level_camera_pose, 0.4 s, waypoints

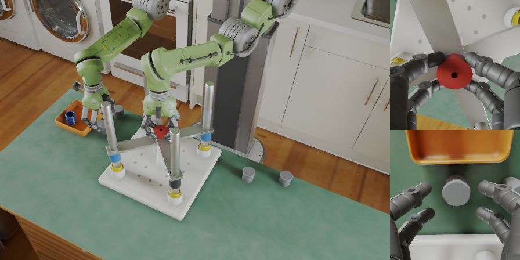R -297 1016 972, 0 100 0, 44 0 90, 55, tips 18 -35 146, 18 36 146, -18 36 146, -18 -36 147. L -70 893 813, 0 100 -1, 100 0 -6, 22, tips 19 19 146, 18 -20 145, -18 -19 146, -18 18 145. Base. Camera 1081, 3 74 68, 100 -4 0
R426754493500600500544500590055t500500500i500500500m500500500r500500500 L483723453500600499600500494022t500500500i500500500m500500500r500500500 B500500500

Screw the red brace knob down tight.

R426754493500600500544500590056m500501500 L483723453500600499558500419007t500489496i500517494m500518493r500484494
